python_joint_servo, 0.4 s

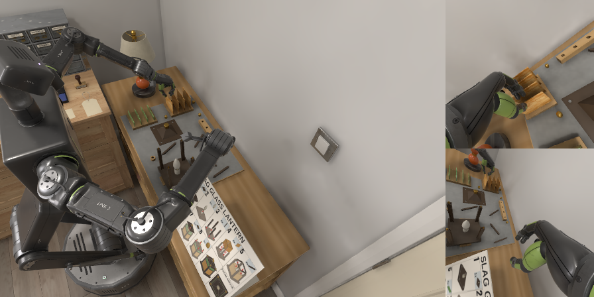R joints 114 59 -103 91 -65 62 159, 523 -260 343, 0 1 -100, 65 76 0, 41, tips 15 19 124, 24 75 126, 6 75 125, -10 41 66, -22 39 59. L joints 100 59 -124 94 56 -34 58, 570 346 133, 7 0 -100, -100 1 -7, 13, tips 15 -33 125, 23 -60 125, 6 -61 125, -10 -40 66, -22 -39 60. Torso joints 431. Base. Camera 192 -756 1130, 36 51 -78, 86 -50 8
right.servo_j([1.982, 1.037, -1.793, 1.582, -1.133, 1.089, 2.771])
right.gripper.move(0.041)
right.move_thumb(0.015, 0.019, 0.124)
right.move_index(0.024, 0.075, 0.126)
right.move_middle(0.006, 0.075, 0.125)
right.move_ring(-0.010, 0.041, 0.066)
right.move_little(-0.022, 0.039, 0.059)
left.servo_j([1.747, 1.033, -2.171, 1.632, 0.970, -0.591, 1.015])
left.gripper.move(0.013)
left.move_thumb(0.015, -0.033, 0.125)
left.move_index(0.023, -0.060, 0.125)
left.move_middle(0.006, -0.061, 0.125)
left.move_ring(-0.010, -0.040, 0.066)
left.move_little(-0.022, -0.039, 0.060)
torso.move(0.431)
base.move(0.000, 0.000, 0.000)

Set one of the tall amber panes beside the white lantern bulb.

right.move_thumb(0.014, 0.019, 0.124)
right.move_little(-0.021, 0.039, 0.058)
left.servo_j([1.668, 1.008, -2.144, 1.622, 0.873, -0.574, 1.109])
left.move_thumb(0.015, -0.033, 0.124)
left.move_index(0.023, -0.061, 0.125)
left.move_middle(0.006, -0.061, 0.126)
left.move_ring(-0.010, -0.040, 0.067)
left.move_little(-0.021, -0.039, 0.060)
